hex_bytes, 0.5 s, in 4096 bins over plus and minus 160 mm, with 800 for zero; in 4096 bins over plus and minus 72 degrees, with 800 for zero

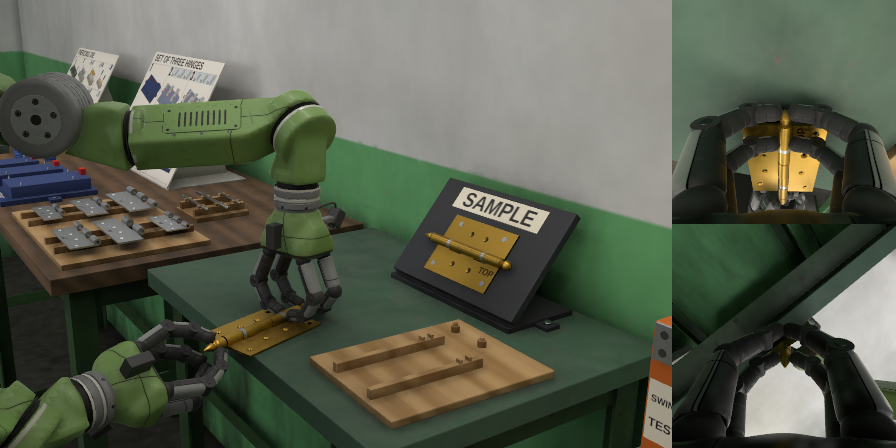R -157 424 883, 63 6 77, -61 -57 54, 0, tips 18 -6 146, 18 6 146, -18 14 146, -18 -12 146. L -54 415 987, -3 100 -3, 75 0 -66, 4, tips 19 11 130, 18 -9 130, -18 -11 130, -18 12 130. Base. Camera 415, 0 28 96, 100 0 0

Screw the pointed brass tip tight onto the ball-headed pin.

7BE8A17F87AC806CB7FF580080080080081780C80081780C8007EE80A800800800800800800FFF800800800800800800800800800800800800800800800
